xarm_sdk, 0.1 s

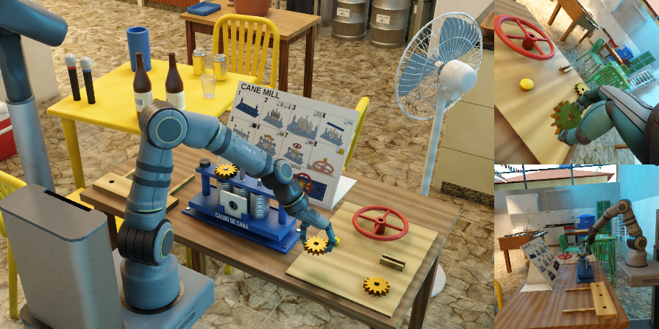R 373 -272 72, 0 0 -100, 14 -99 0, 45, tips 13 9 105, 18 67 105, 4 66 105. Base. Camera -652 -720 985, 72 46 -52, 53 -85 0
arm.set_servo_cartesian([373.2, -271.7, 72.0, 179.9, -0.1, 8.2])
arm.set_gripper_position(471)
arm.move_thumb(13.3, 9.2, 104.5)
arm.move_index(17.8, 66.6, 104.8)
arm.move_middle(3.8, 66.2, 105.0)
base.move(0.0, 0.0, 0.0)

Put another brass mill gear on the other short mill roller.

arm.set_servo_cartesian([383.2, -237.0, 129.8, 180.1, 0.3, 10.2])
arm.set_gripper_position(314)
arm.move_thumb(14.2, 30.3, 101.4)
arm.move_index(17.7, 55.6, 103.1)
arm.move_middle(3.3, 57.4, 103.2)
base.move(-0.1, -0.1, 0.0)
